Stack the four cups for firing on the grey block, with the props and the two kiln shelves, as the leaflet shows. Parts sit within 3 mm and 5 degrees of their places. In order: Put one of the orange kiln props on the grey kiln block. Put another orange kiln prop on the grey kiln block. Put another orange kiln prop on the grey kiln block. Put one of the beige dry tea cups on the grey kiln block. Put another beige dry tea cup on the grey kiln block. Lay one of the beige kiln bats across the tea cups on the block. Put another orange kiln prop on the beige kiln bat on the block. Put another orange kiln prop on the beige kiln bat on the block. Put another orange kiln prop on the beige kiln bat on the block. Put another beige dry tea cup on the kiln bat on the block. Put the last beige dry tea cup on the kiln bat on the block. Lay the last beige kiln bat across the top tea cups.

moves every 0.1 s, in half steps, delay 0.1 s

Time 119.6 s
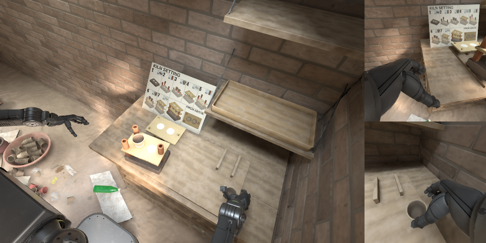C550 R565699318489586551598501520071t513498605i518581606m503581606r489581602l477579590e505643231 L378693395556579476468493405075t513505605i518417605m503417605r489416603l477419590e279640355

R492540518
R494538512t500502500i500499500m500498500r500498500l499496502
R496532506t500507500i500493500m500492500r500493500l499494502
R498524502t500511500i500490500m500489500r500489500e504506512
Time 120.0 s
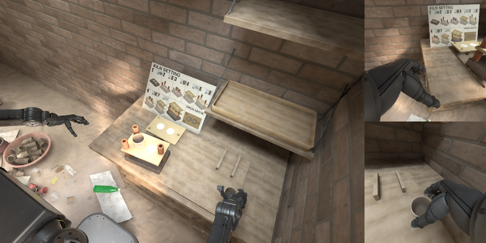C550 R565706321490586550598500520069t513499605i518580606m503580606r489580602l477577591e506646234 L378693395556579476468493405075t513505605i518417605m503417605r489416603l477419590e279640355

R498514500t500510500i500490500m500490500r500490500l500495500e502496506
Rt500503500i500497500m500495500r500496500e502496504
Rt500503500i500497500r500498500
Ri500500499r500496500l500497500
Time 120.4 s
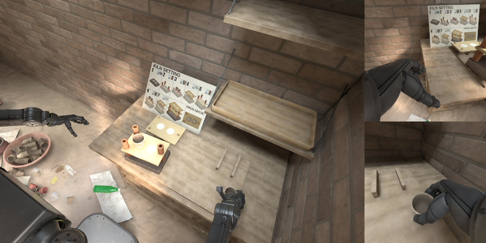C550 R564709322490586550598500520050t513507605i518571606m503569606r489570602l477571592e507646236 L378693395556579476468493405075t513505605i518417605m503417605r489416603l477419590e279640355

Rt500506499i500498499m500499499l500497500
Ri500498500
Rt500507499i500495500m500496499r500496500l500496500
R496494500i500494500m500495500
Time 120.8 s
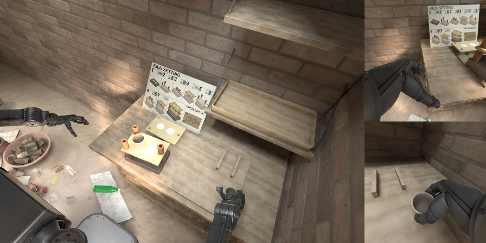C550 R565709322490586550598500520047t513510604i518571605m503569605r489566602l477568592e507646236 L378692395556579476468493405075t513505605i518417605m503417605r489416603l477419590e279640354

R484472506500498500500i500494500l500497500
R470448515500492498500t501505500i500496500m500497500
R445430527500482498500t501504500i500497500
R425424538500474500500t501503500i500498500m500498500
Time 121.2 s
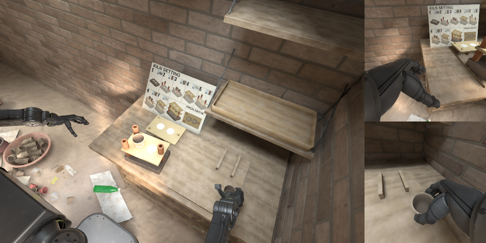C550 R561704323489586550597499523047t513509604i518569605m503568605r489563603l477564592e506645234 L378692395556579476468493405075t513505605i518417605m503417605r489416603l477419590e279640354

R409422546500468500500t500502500
R405424548500466500500i500499500m500499500
R401424548500466500500t500502500
R401426548500466500500t500502500
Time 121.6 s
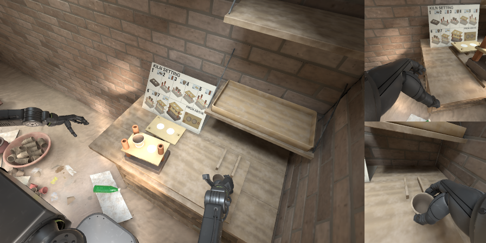C550 R546690331480586547592499540048t513508604i518570605m503568606r489563603l477564592e506642232 L378693395556579476468493405075t513505605i518417605m503417605r489416603l477419590e279640354

R401426550500466500500
R401426550500464502500
R399426551500464502500t500501500
R399428551500464502500i500499500
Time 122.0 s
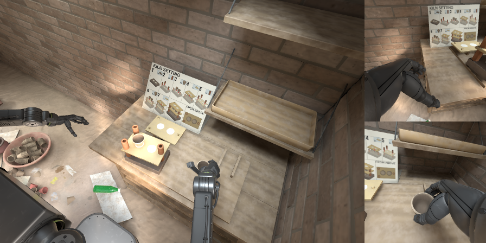C550 R528677340471586542581499558048t513508604i518570605m503568606r489563603l477564592e506641233 L378693395556579476468493405075t513505605i518417605m503417605r489416603l477419590e279640355

R399428551500466500500
R401428550500466500500t500503500
R401428550500466500500
R399430551500466500500e514496570
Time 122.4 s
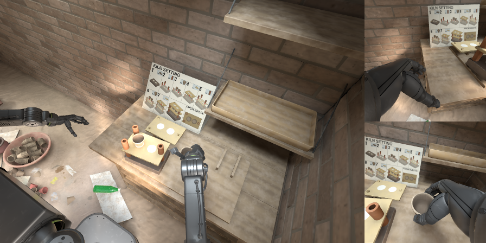C550 R511665349464587534568499574048t513508604i518570605m503568606r489563603l477564592e508642241 L378693395556579476468493405075t513505605i518417605m503417605r489416603l477419590e279640354

R399432553500466500500e512492576
R397434553500466500500
R395440553500466500500
R395448553500466500500
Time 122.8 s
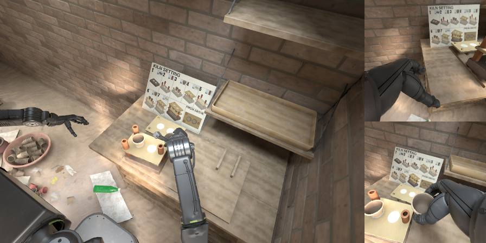C550 R492653358457587526551500586048t513508604i518570605m503568606r489563603l477564592e510641254 L378693395556579476468493405075t513505605i518417605m503417605r489416603l477419590e279640354

R401478548500468502500
R413514544500468502500t500502500
R439560530500468500500
R466596517500468500500
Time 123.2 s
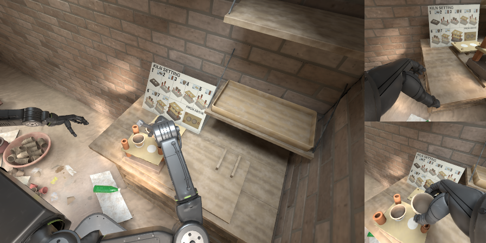C550 R475651367453587516532500595048t513508604i518570605m503568606r489563603l477564592e510641269 L378693395556579476468493405075t513505605i518417605m503417605r489416603l477419590e279640354

R486620506500472500500e496548496
R496622500502478500500e496544490
R498606498e496536490
R500582496
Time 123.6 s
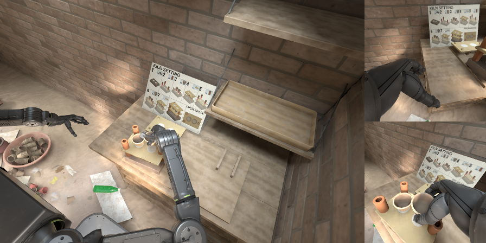C550 R472671368451587508516500599048t513508604i518570605m503568606r489563603l477564592e509649271 L378693395556579476468493405075t513505605i518417605m503417605r489416603l477419590e279640354

R500548498500500500500
hold
R498504498
R498500498500500500500
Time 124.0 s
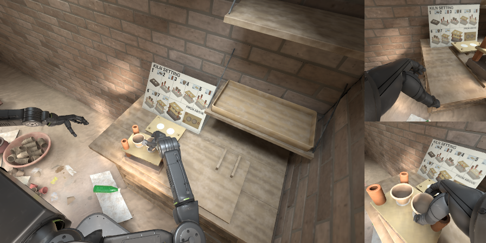C550 R472680368451587507515500599048t513508604i518570605m503568606r489563603l477564592e509653269 L378693395556579476468493405075t513505605i518417605m503417605r489416603l477419590e279640354

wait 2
R498502498
R498504496
R498506496
R498506498
